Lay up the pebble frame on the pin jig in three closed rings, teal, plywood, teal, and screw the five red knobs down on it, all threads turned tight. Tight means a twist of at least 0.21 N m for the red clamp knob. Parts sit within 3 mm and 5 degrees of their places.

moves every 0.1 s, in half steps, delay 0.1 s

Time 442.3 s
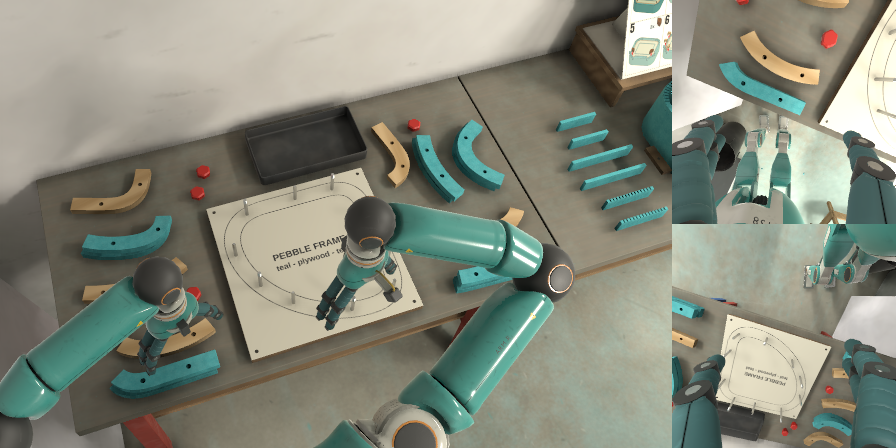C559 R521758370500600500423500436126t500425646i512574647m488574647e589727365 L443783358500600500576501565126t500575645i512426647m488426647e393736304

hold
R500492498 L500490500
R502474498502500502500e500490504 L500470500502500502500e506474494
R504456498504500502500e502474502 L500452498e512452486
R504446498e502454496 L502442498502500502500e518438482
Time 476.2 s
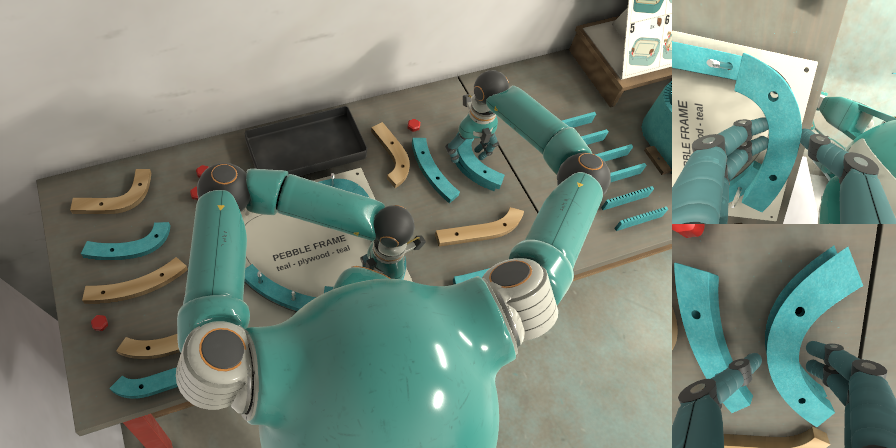C559 R592822492500600500594500533049t500467646i512532647m488532647e625749426 L535805397500600500546500411030t500524645i512477647m488476646e462742410

hold
hold
Rt500504500i500496500m500496500 L500502500
Rt500505500i500495500m500495500 L500504500
Rt500505500i500495500m500495500 L500512500
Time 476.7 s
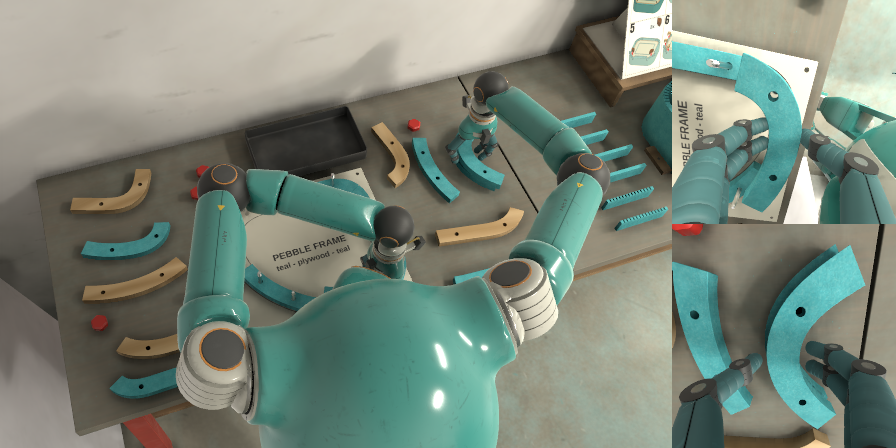C559 R592822492500600500594500533045t500468646i512530647m488530647e625750426 L535805397500600500546500411030t500524645i512477647m488476646e462742410

Rt500505500i500495500m500495500 L500518500
Rt500505500i500495500m500495500 L500520500
Rt500505500i500495500m500495500 L500522500
Rt500505500i500495500m500499500 L500530500
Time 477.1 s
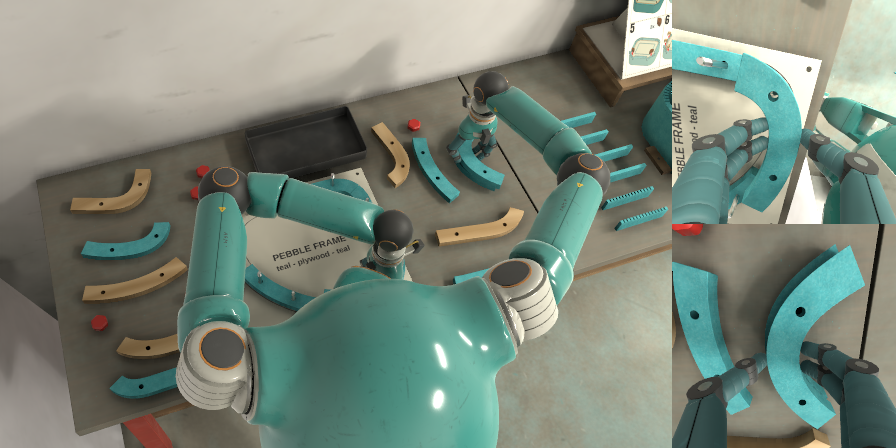C559 R592822492500600500594500533034t500474646i512525647m488525647e625750426 L535809397499600500546500411030t500524645i512477647m488476646e462744410

Rt500503499i500498499m500498499 L500536498
Rt500507497i500495498m500494498 L500538500
Rt500512496i500491497m500490497 L500536500
Rt500513495i500490497m500489497 L500528500
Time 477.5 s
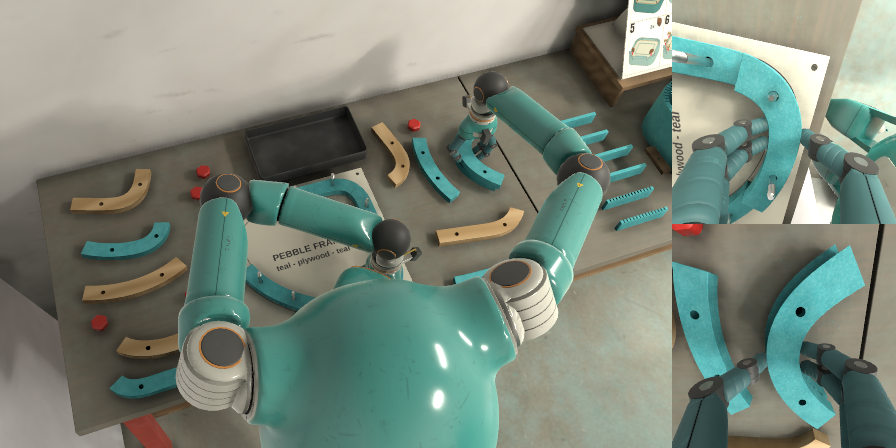C559 R592822492500600500594500533032t500475645i512524646m488525646e625750426 L535817397499600499546500411030t500524645i512477647m488476646e462748410

Rt500513496 L500520500
L500512500
L500506500
hold
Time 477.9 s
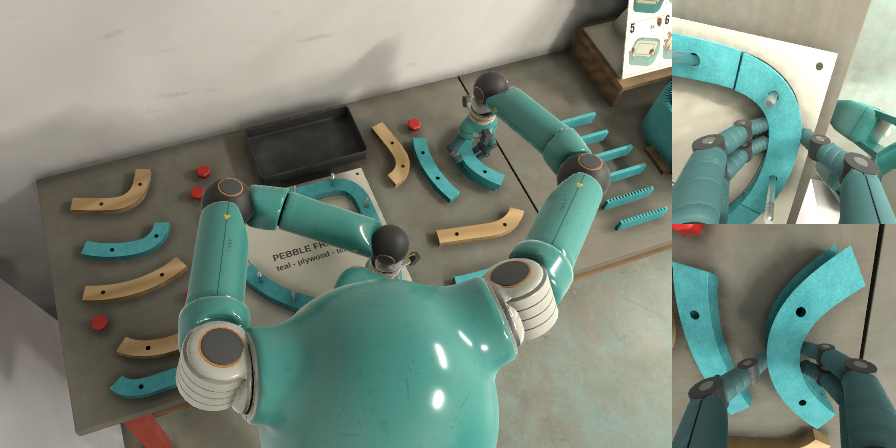C559 R592822492500600500594500533031t500476645i512524646m488524646e625750426 L535821397499600500546500411030t500524645i512477647m488476646e462751409

hold
Lt500490497i500508498m500508498
Lt500497499i500503499m500503499
Lt500501500i500499500m500499500
Lt500502500i500498500m500498500
Lt500503500i500497500m500497500
Lt500504500i500496500m500496500
Lt500506500i500493500m500494500
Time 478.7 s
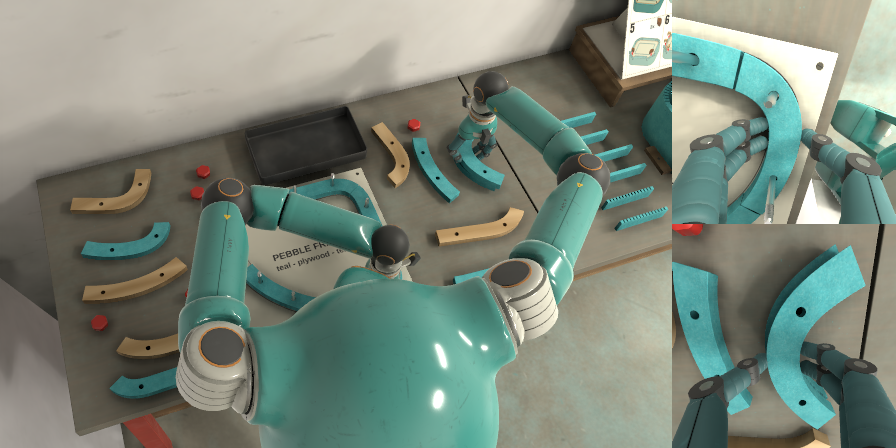C559 R592822492500600500594500533031t500476645i512524646m488524646e625750426 L535821397499600500546500411035t500527646i512475647m488474647e462751409

Lt500505500
hold
hold
R500494500
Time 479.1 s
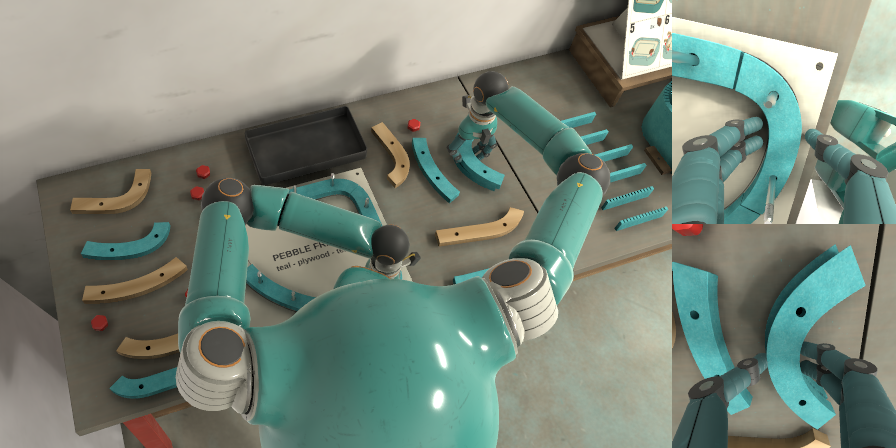C559 R592822492500600500594500533031t500476645i512524646m488524646e625750426 L535821397499600500546500411047t500532646i512468647m488469647e462751409

R500474500
R494450498 L500494500
R476430491500504500500 L498472500
R452426483500508500500 L492450504
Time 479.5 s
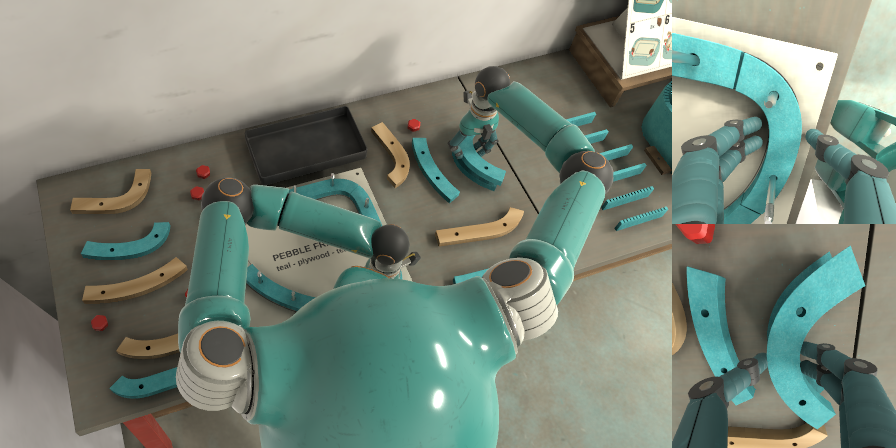C559 R591817492500600500594500533031t500476645i512524646m488524646e626747426 L535821397499600500546500411047t500533646i512468647m488468647e462751409

R431438474500510500500 L468438515500496500500
R415458468500510500500 L439440528500492500500
R407474463500510500500 L419454540500492500500
R405482463498510500500 L407470543500492500500
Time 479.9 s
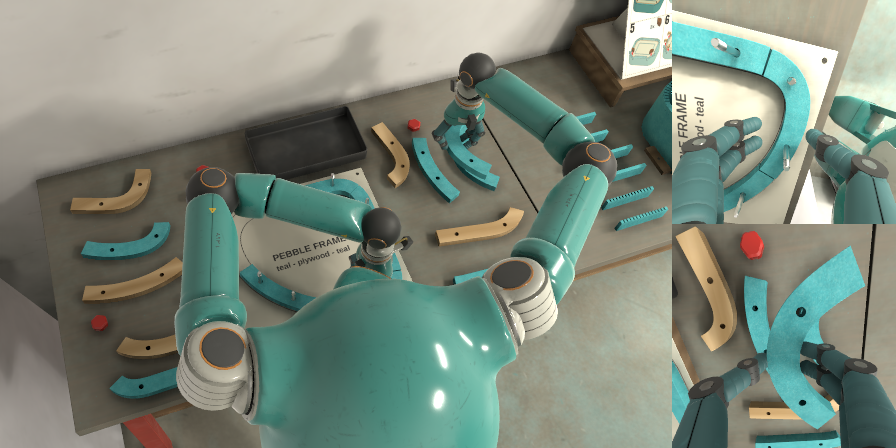C559 R577804486500600500596500527031t500476645i512524646m488524646e625742427 L528808400500600500549500413047t500533646i512468647m488468647e454743409

R403490463498510500500 L403482545500492500500
R403494463500510500500 L403490547500492502500
R403498463500510500500 L403496547500492502500
R405500463500510500500 L403498545500492500500
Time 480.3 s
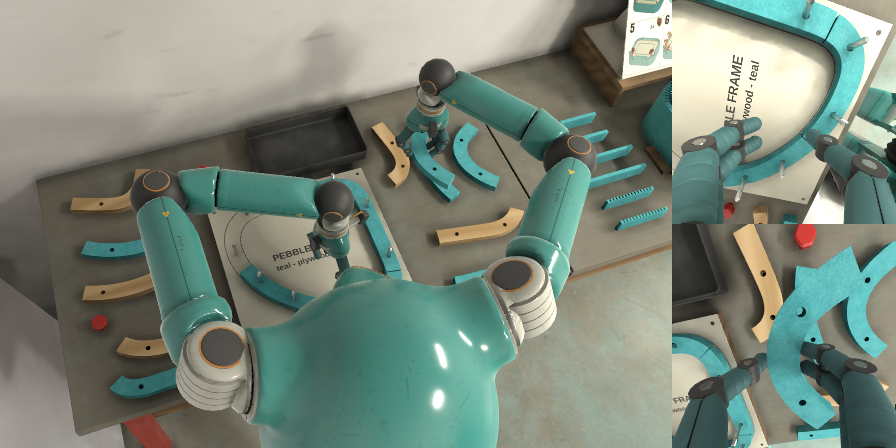C559 R556801477500600500598500519031t500476645i512524646m488524646e616743432 L506804410500600500554500416048t500533646i512468647m488468647e433739403

R403500463500510500500 L403500545500492500500
R403500463500510500500 L403500547500492502500
R403500463498510500500 L401500547500492502500
R405500463498510500500 L401500547500492500500
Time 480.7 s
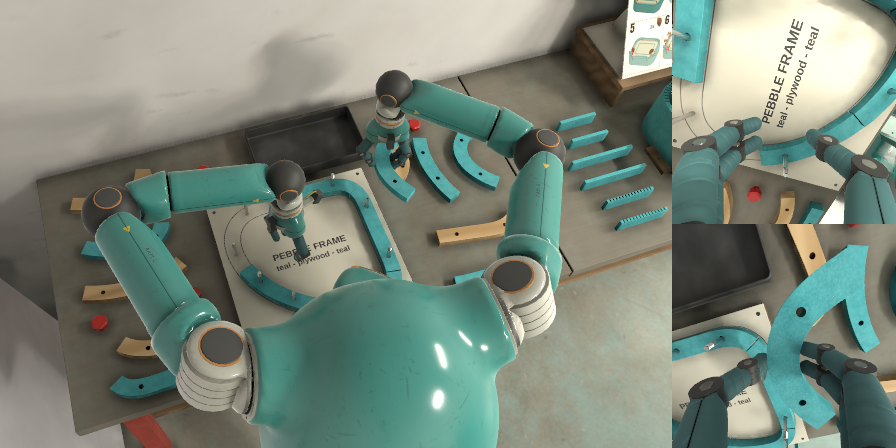C559 R534801469500600500599500511031t500476645i512524646m488524646e603745437 L485803420500600500559500419048t500533646i512468647m488468647e416737393

R403500463500510500500 L403500545500492500500
R403500463500510502500 L403500545502492502500
R403498463500510502500 L403500547502492502500
R405500463500510500500 L403500547500492502500
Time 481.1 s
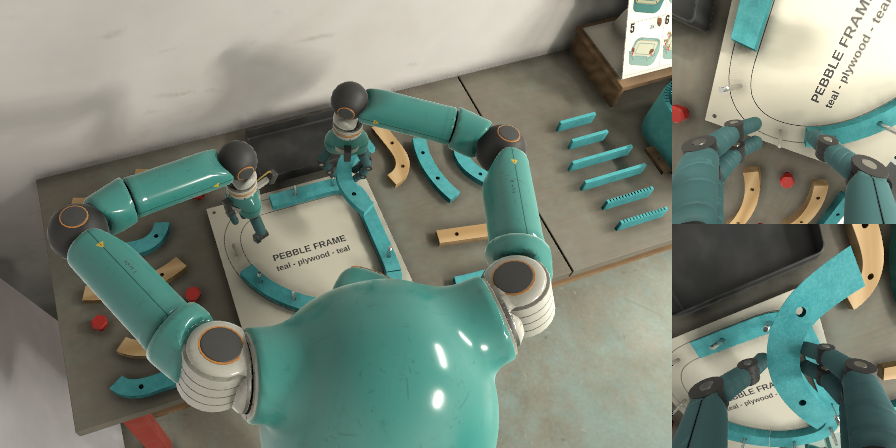C559 R516801461501600500600500505031t500476645i512524646m488524646e585747439 L466803429500600500563499423048t500533646i512468647m488468647e405735383

R403500463500510500500 L401500545500492500500
R403500463500510500500 L401500545502492500500
R403500461500510500500 L403500545502492502500
R403500461502510500500 L403500547500492502500
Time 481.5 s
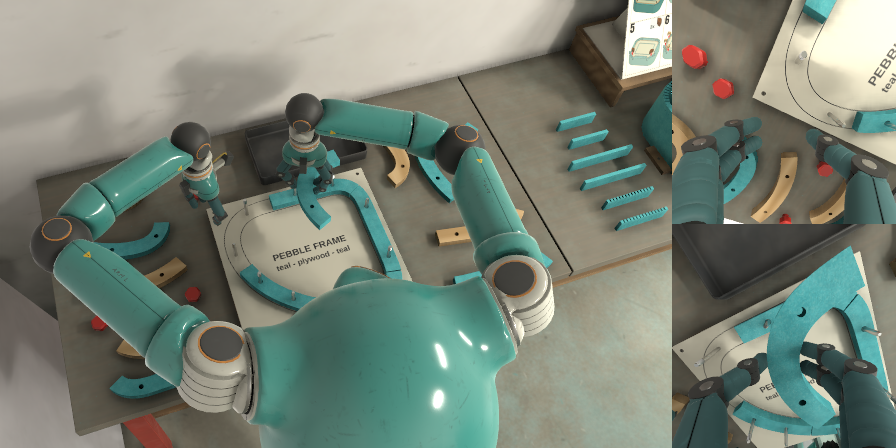C559 R492801452500600499600499496031t500476645i512524646m488524646e566747438 L441803440500600500568500427048t500533646i512468647m488468647e401735378

R405502463502510502500 L403502547500492502500e504498504
R405502463500510502500 L403506545502492502500
R405500463500510500500 L403508545502492502500
R411502466500508500500 L403514545500492500500
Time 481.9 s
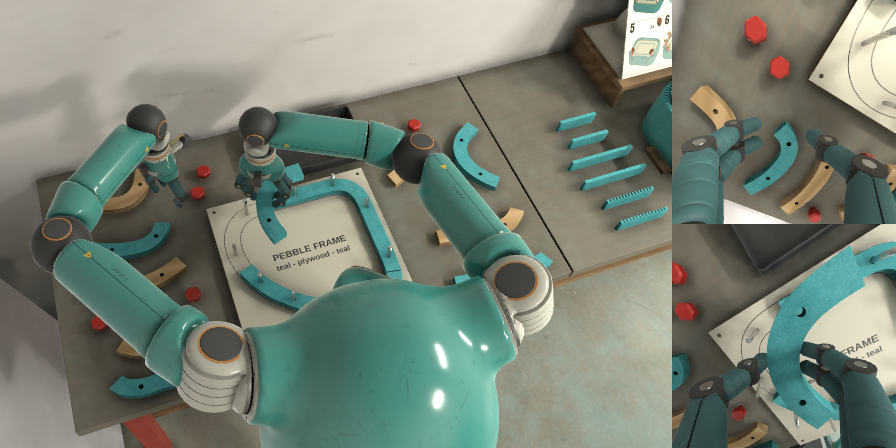C559 R473801444500600500599500489031t500476645i512524646m488524646e545745431 L422803449500600499572500431048t500533646i512468647m488468647e401735379

R435506474 L409520544500492500500
R460510485502502502500 L419528540500492502500
R482506494 L445536529
R496502498 L472536515502498502500
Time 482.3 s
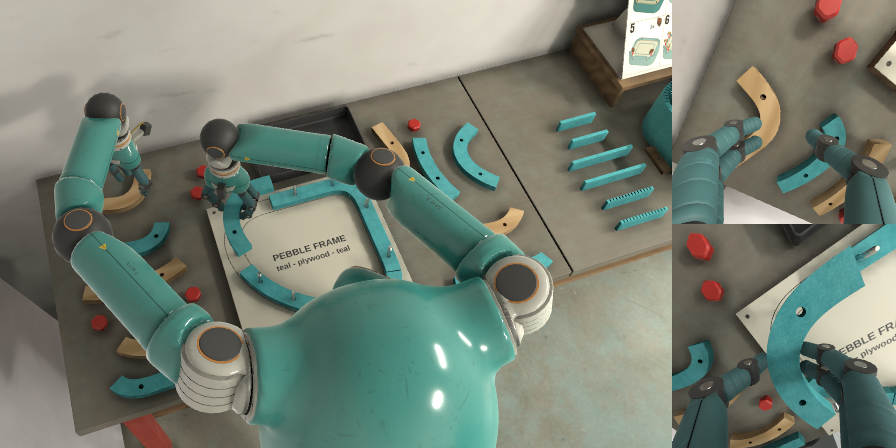C559 R456803437500600500599500484031t500476645i512524646m488524646e529744421 L399808459501600499577499436048t500533646i512468647m488468647e409740387

R500500500500500500500 L488524506
hold
L500502500
hold
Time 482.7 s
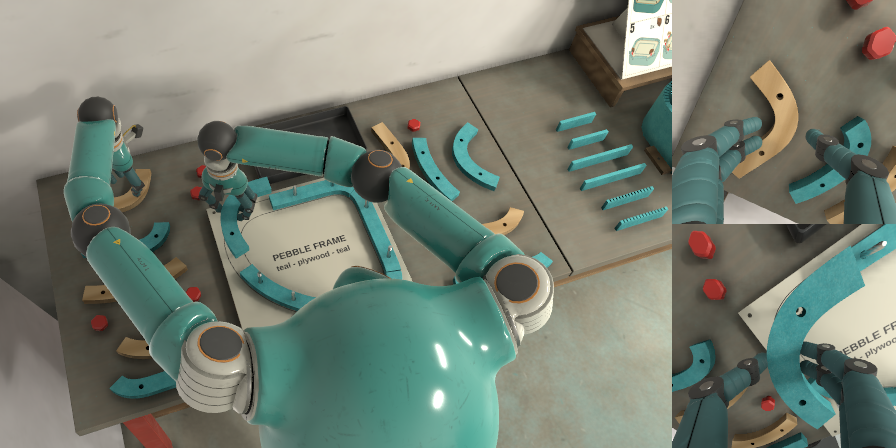C559 R455803437500600500599500484031t500476645i512524646m488524646e529744421 L395813461500600500578500437048t500533646i512468647m488468647e412744390

L502504500
R500506500 L502518500
R498512500500498500500 L504538498
R498514500 L504544498
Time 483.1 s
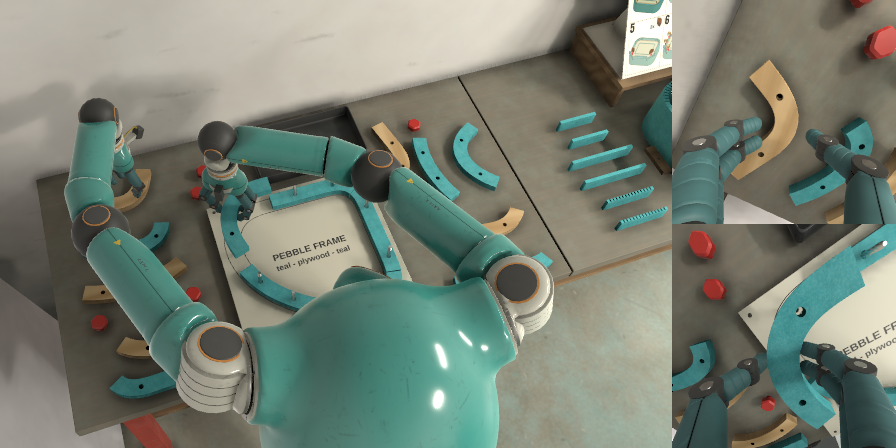C559 R455803437500600500599500484031t500476645i512524646m488524646e529744421 L395814461500600500578500437048t500533646i512468647m488468647e412744390

R500508500500498500500 L502538500500498502500
R500504498 L500530500
L500526498500500500500
R500500500 L500516500
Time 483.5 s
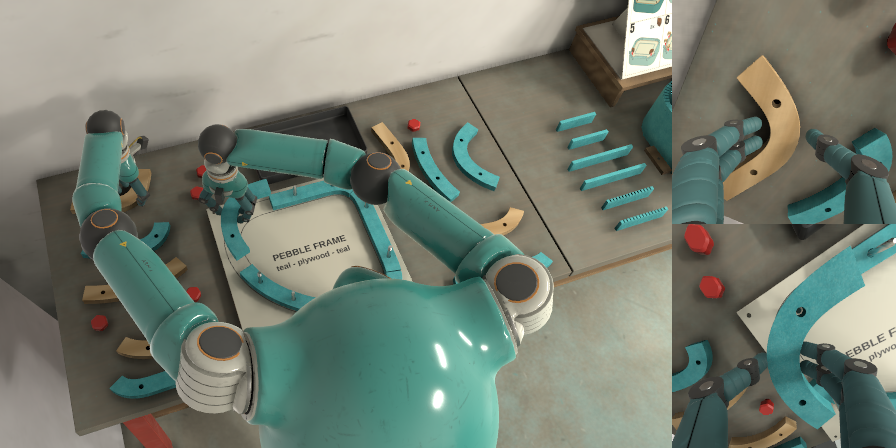C559 R455806437500600500599500485031t500476645i512524646m488524646e528745420 L395823461499600500578501438048t500533646i512468647m488468647e414749390

L500506500
hold
L500500500
hold
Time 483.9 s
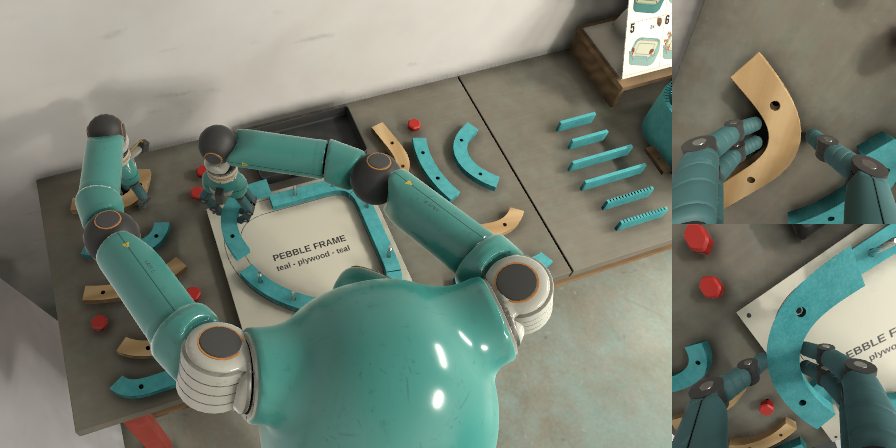C559 R455806437500600500599500485031t500476645i512524646m488524646e528745420 L395825461500600500578500437048t500533646i512468647m488468647e415750391

Lt500496500i500504500m500503500
R500502498 Lt500495500i500505500m500505500
R500504498 Lt500495500i500505500m500505500
R500510500 Lt500495500i500505500m500505500
R500516500 Lt500495500i500505500m500505500
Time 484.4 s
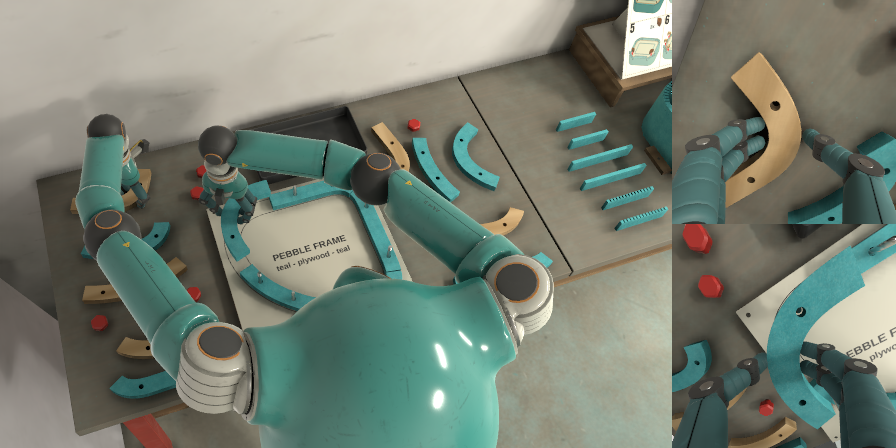C559 R455806437500600500599500485031t500476645i512524646m488524646e528745420 L395825461500600500578500437039t500529646i512472647m488472647e415750391

R500520500 Lt500495500i500505500m500505500
R500522500 Lt500498500i500501500m500501500
R500528500 Lt500493498i500505499m500505499
R502534500 Lt500488496i500509497m500509497
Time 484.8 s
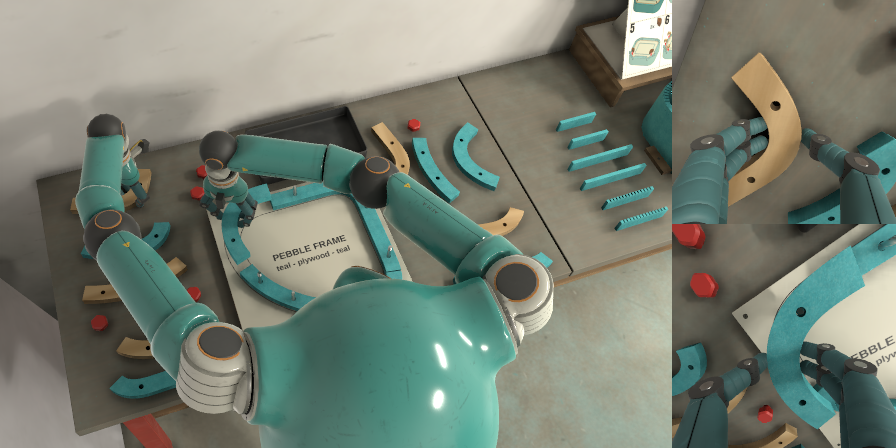C559 R455810437500600500599500485031t500476645i512524646m488524646e528747419 L395825461500600500578500437034t500526646i512475647m488474647e415750391

R502538500 Lt500486495i500511497m500511497
R500538500 Li500511497m500511497
R500530500 Lt500486496
R500520500 Lm500511497
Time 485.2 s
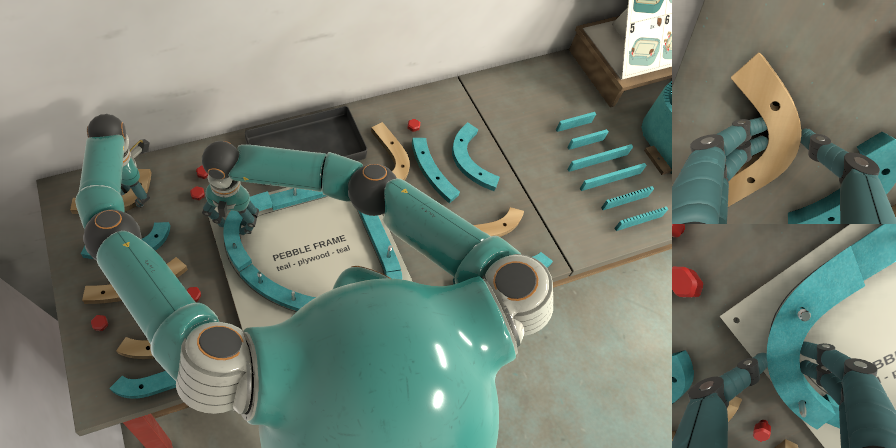C559 R455819437500600500599500485031t500476645i512524646m488524646e527752418 L395825461500600500578500437032t500524645i512476647m488475647e415750391

R500512500
R500508500
hold
hold
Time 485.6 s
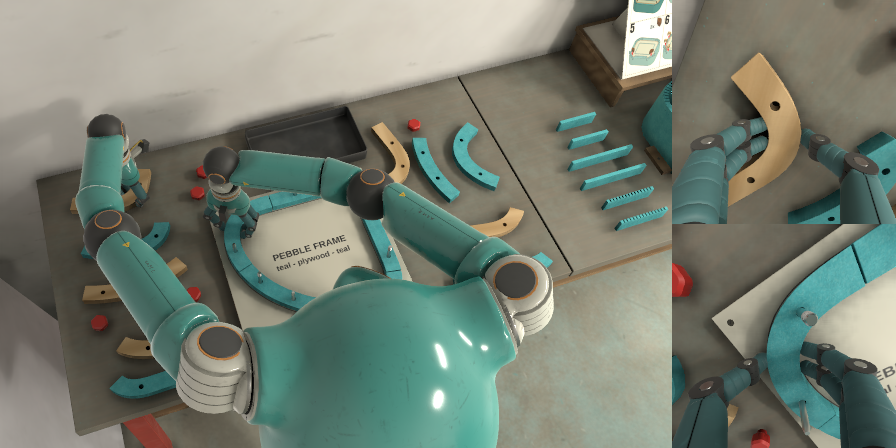C559 R455822437500600500599500485031t500476645i512524646m488524646e527753417 L395825461500600500578500437032t500524645i512476647m488475647e415750391

Rt500510497i500492498m500492498 L500474500
Rt500504499i500497499m500497499 L504446500500496500500
Rt500499500i500501500m500501500 L516426502500482500500
R500496500t500498500i500502500m500502500 L532424503500470500500
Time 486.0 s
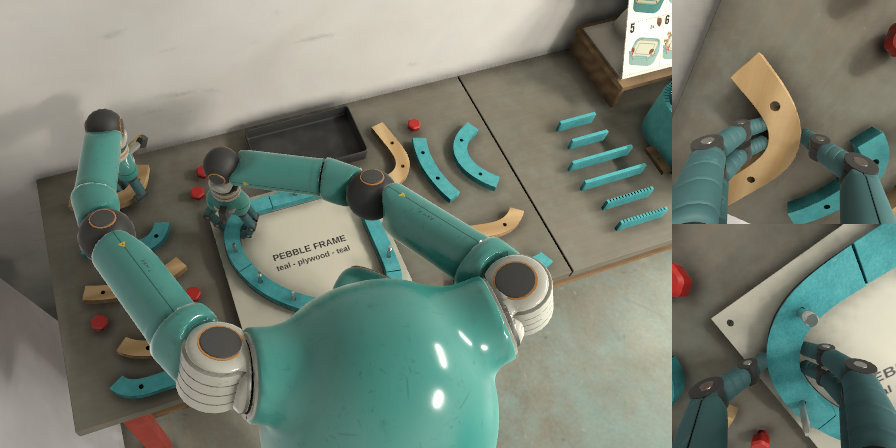C559 R455822437500600500599500485031t500476645i512524646m488524646e527753417 L396819461500600500579500438032t500524645i512476647m488475647e413747390

R502476500t500497500i500503500m500503500 L552434503500464500500
R510456500500502500500t500496500i500504500m500504500 L568448502500464500500
R542456501500510500500t500494500i500506500m500505500 L576462504500464500500
R574466502500520500500m500504500 L578474504500464498500
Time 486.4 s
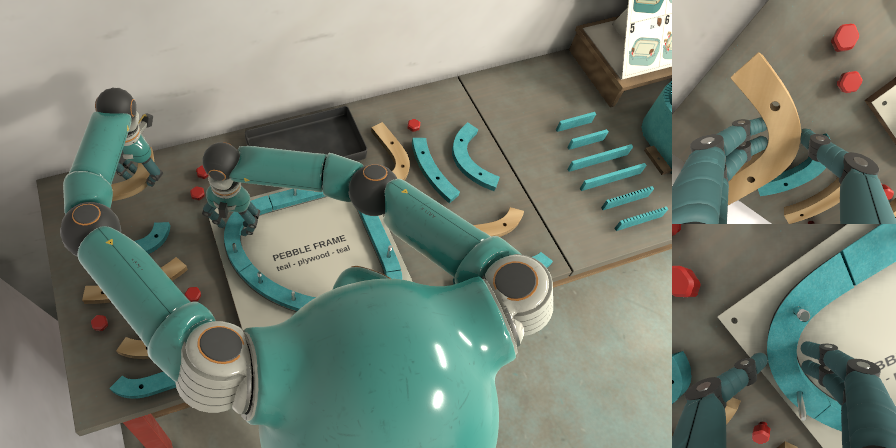C559 R456817437500600500599500485038t500472645i512527646m488528646e529751419 L406805462499600500592501460032t500524645i512475647m488475647e409739388

R594480503500526500500m500503500 L584482504500464498500
R602488501498526498500e605516549 L586484504500464500500
R604494501498526498500t500499500 L588490504500464500500
R604496501500528500500 L590494504500464498500
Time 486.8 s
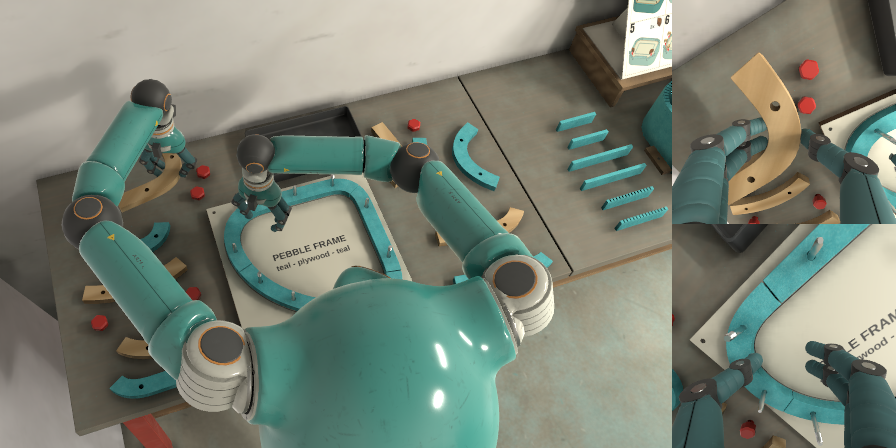C559 R475812437500600500595500468047t500468645i512531646m488532646e550752432 L424800463499600500599501486032t500524645i512475647m488475647e411736390

R606498503500528500500 L590498504500462498500
R604500503498526498500 L590500504500462500500
R604500501498526498500 L588500504500462500500
R604500501498526498500 L588500504500464498500
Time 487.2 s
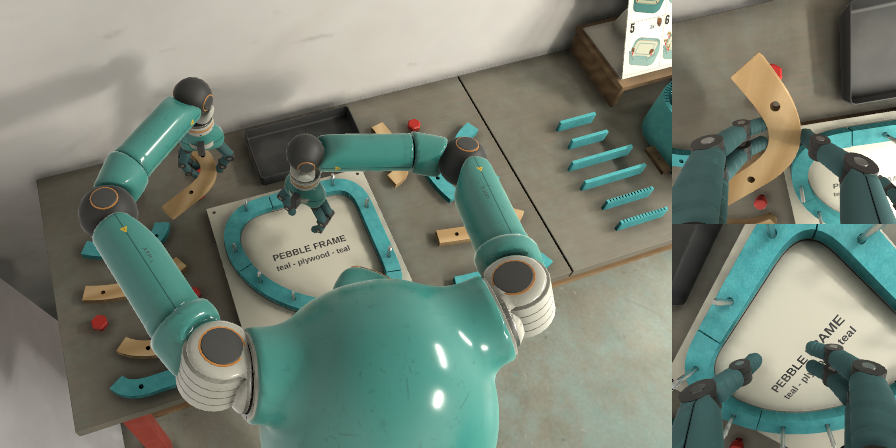C559 R498811438500600501586501449048t500467645i512532646m488532646e574754438 L444800464499600500599501515032t500524645i512475647m488475647e417736395

R604500501498526498500 L588500504500464498500e543494527
R604500501500526500500 L590498504500462500500
R604500501500526500500 L590498504500462500500
R604502501498528498500 L590502502500464500500
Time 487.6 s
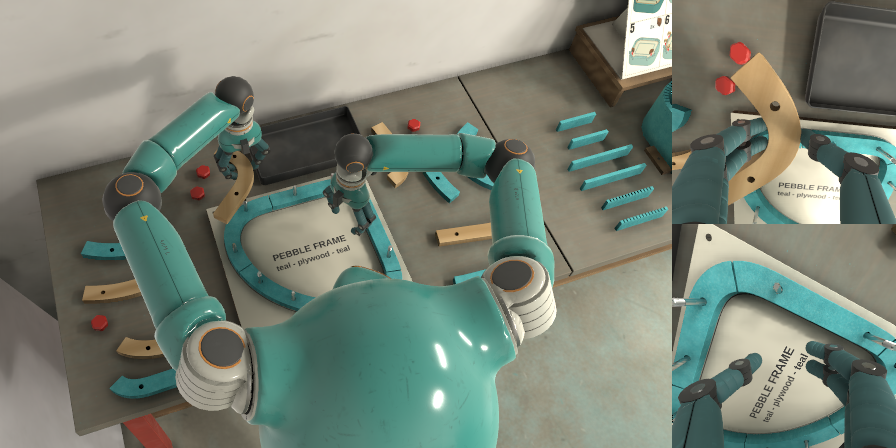C559 R521811438499600501574501433048t500467645i512532646m488532646e597754436 L464800465499600500591500542032t500524645i512475647m488475647e427735401

R602500503500528498500 L588500504500464500500
R602500503500526498500 L588498504500462498500
R602500501500526500500 L588498504500462498500
R602500501500526500500 L588500504500462500500
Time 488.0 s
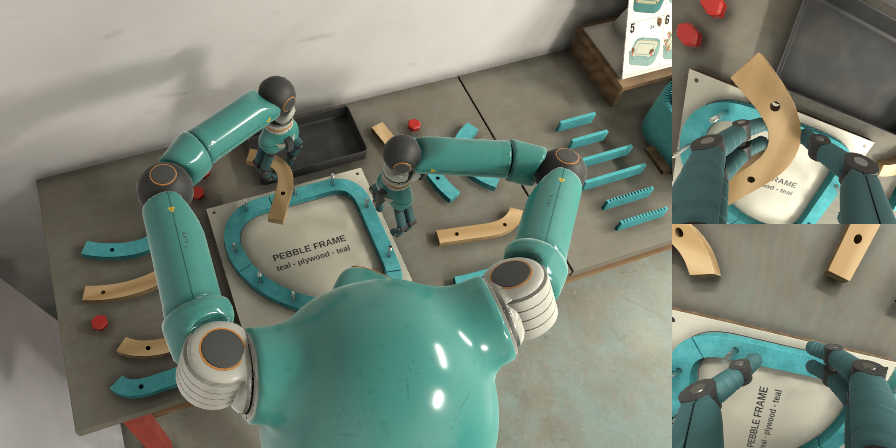C559 R544811439500600500558500419048t500467645i512532646m488532646e618751429 L484800466500600500575500566032t500524645i512476647m488475647e440735406

R604500501498526498500 L590502504500464500500
R604500501498526500500 L590502504500464500500
R602500501500526500500 L586502502500464500500
R602500501500526498500 L584502502500466500500
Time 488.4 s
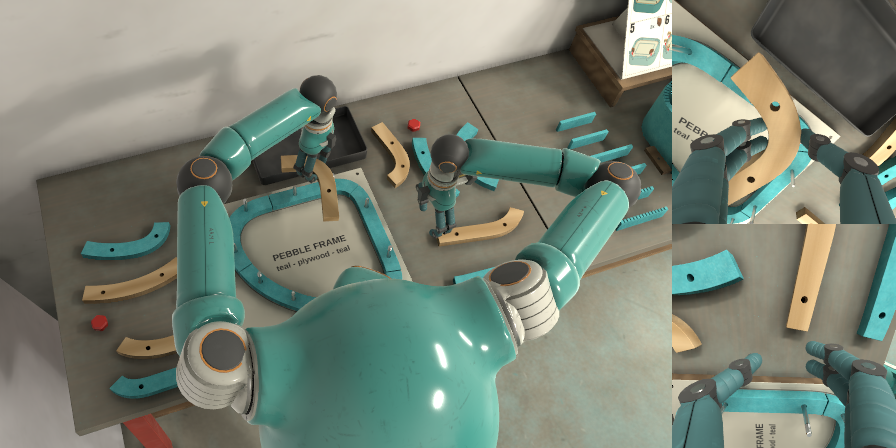C559 R566811440500600500541500409048t500467645i512532646m488532646e638744416 L503800467500600500554500584032t500524645i512476647m488475647e456736410

R600502503500526500500 L566506504500474500500
R596506501500524500500 L546510503502486500500
R574508502502516500500 L522508501502494500500
R546512501500508500500 L506502500
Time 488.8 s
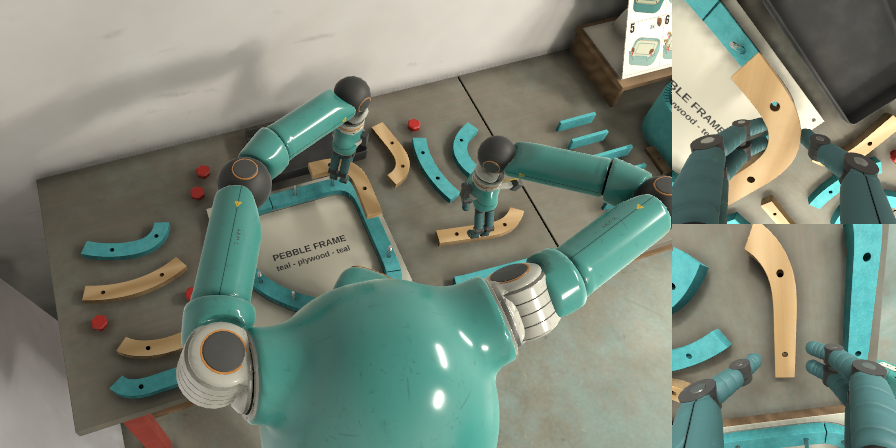C559 R589812440500600500522500402048t500467645i512532646m488532646e650733401 L518802468499600500536500593032t500524645i512476647m488475647e472737411

R524510501500504498500
L500500500
hold
hold
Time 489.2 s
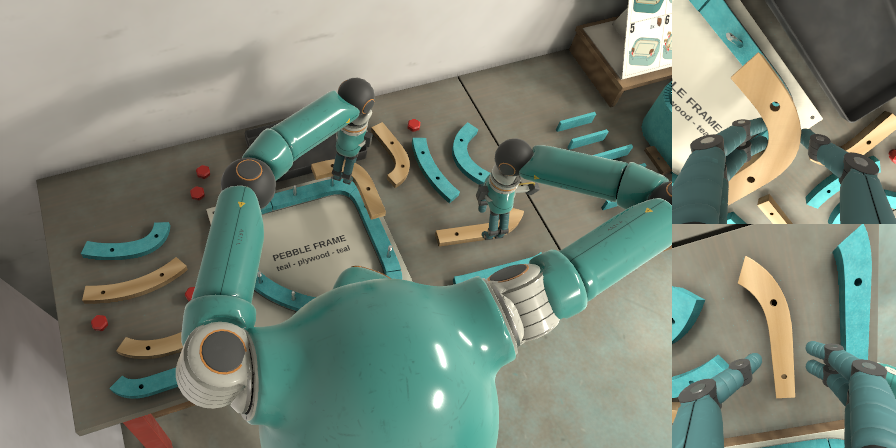C559 R595814440500600500518500402048t500467645i512532646m488532646e652730398 L519802468499600500536500593032t500524645i512476647m488475647e472738410

R496524502 L500504500
R496546504500498500500 L500508500
R498548504 L500510500498498498500
R498538504 L500506500
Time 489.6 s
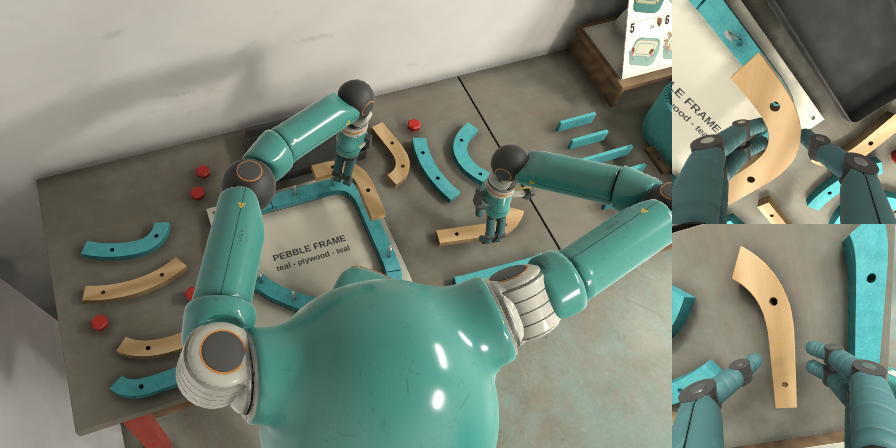C559 R595820441500600500519500402048t500467645i512532646m488532646e651733399 L519803468499600500535500594032t500524645i512476647m488475647e472738410

R500532502 L500502500500500500500
R500526500
R500516500 L500500500
hold
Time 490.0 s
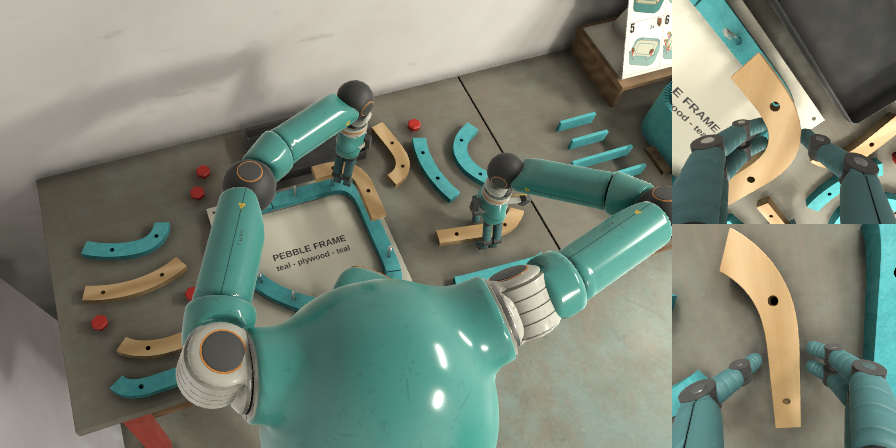C559 R595827441500600500519500402048t500467645i512532646m488532646e651738400 L519804468500600500535500594032t500524645i512476647m488475647e473739410

R500500500
hold
Rt500504500i500496500m500496500
Rt500505500m500495500 L502502500
Ri500495500 L502504498
Rt500505500i500496500m500495500 L500512498
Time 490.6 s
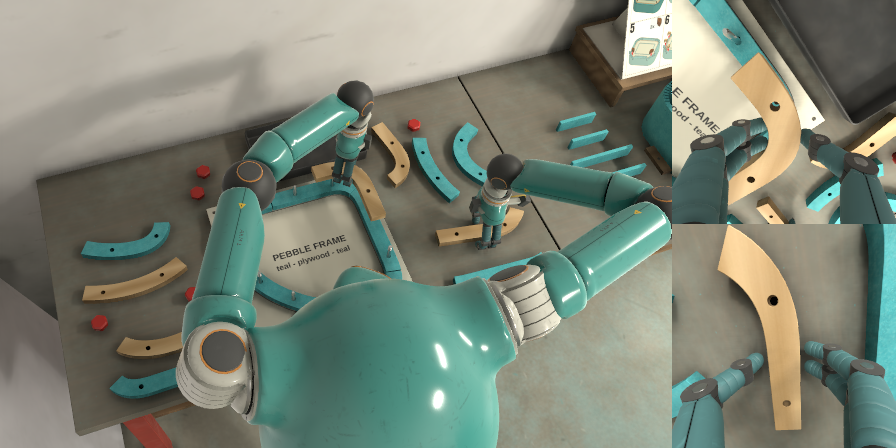C559 R595827441500600500519500402042t500470645i512529646m488529646e651739400 L519804468500600500535500594032t500524645i512476647m488475647e473739410

Rt500505500i500496500m500495500 L500518500
Rt500505500i500496500m500495500 L500522500
Rt500502500i500496500m500495500 L500524500
Rt500499500i500496500m500501500 L500528500
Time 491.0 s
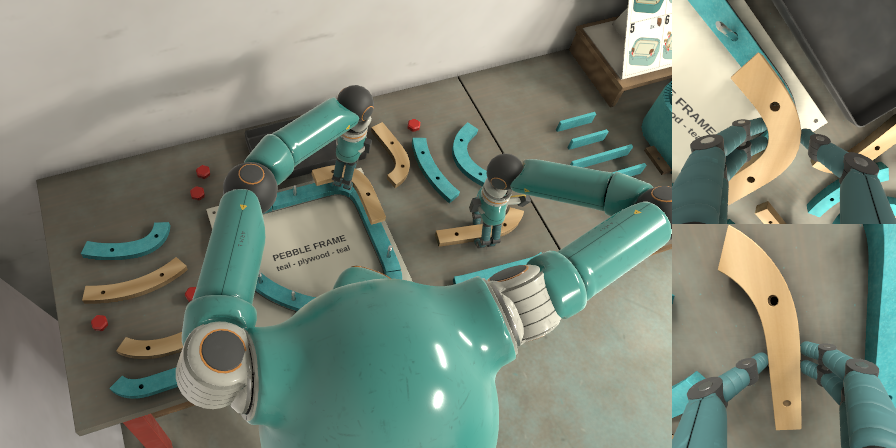C559 R595827441500600500519500402033t500475645i512525646m488524647e651739400 L519808468500600500535500594032t500524645i512476647m488475647e473741410

Rt500503499i500499500m500498499 L500532500
Rt500509498i500496499m500495499 L500534498
Rt500514496i500493498m500491498 L500532498
Rt500514495i500491497m500490497 L500524500
